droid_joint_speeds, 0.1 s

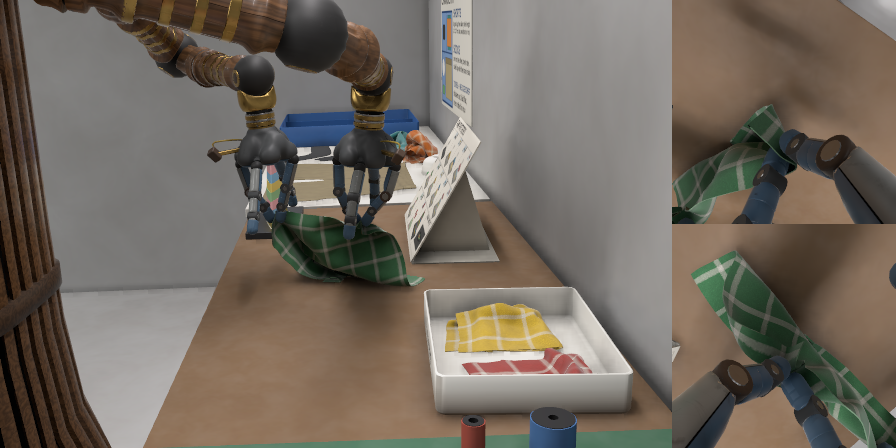R joints -9 74 -96 72 82 -79 -85, 558 274 140, -10 1 -100, -97 21 10, 0, tips 0 -6 179, 116 0 177, -1 12 179, -115 0 177. L joints 90 70 -123 144 48 -85 48, 376 312 143, 9 -2 -100, -97 22 -9, 0, tips 0 8 181, 127 0 173, -3 -9 183, -116 0 177. Torso joints 459. Base. Camera 589 -1220 522, -6 97 -26, 100 5 -4

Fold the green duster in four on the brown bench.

[-0.23, 0.01, 0.04, -0.22, 0.02, -0.05, -0.38, 1.00, 0.000, 0.000, 0.000, 0.000, 0.000, 0.000, 0.000, 0.000, 0.000, 0.000, 0.000, 0.000, 0.11, -0.09, -0.06, 0.10, -0.12, -0.17, 0.41, 1.00, 0.000, 0.000, 0.000, 0.000, 0.000, 0.000, 0.000, 0.000, 0.000, 0.000, 0.000, 0.000, 0.000, 0.000, 0.000, 0.00]
